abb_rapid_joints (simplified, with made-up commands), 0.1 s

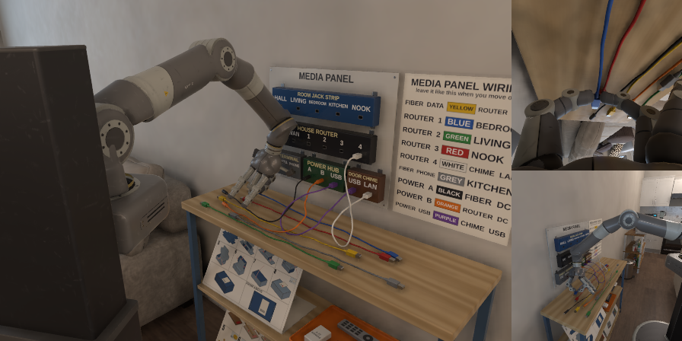R joints 18 68 -5 63 -132 -66 1, 732 -145 36, 6 34 -94, -94 35 6, 8, tips 0 -17 158, 30 126 155, 0 15 160, -30 125 156. Torso joints 807. Base. Camera -561 -465 582, 92 23 -33, 23 -97 -3
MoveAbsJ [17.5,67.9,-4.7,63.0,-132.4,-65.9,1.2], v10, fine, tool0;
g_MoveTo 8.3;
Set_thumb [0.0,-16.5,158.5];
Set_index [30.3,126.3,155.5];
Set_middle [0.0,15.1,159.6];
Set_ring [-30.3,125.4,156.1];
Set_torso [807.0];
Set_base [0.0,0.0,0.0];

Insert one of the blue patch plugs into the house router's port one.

g_MoveTo 0.0;
Set_thumb [0.0,-2.2,148.5];
Set_index [30.3,126.5,155.4];
Set_middle [0.0,-8.8,144.4];
Set_ring [-30.3,125.9,155.8];
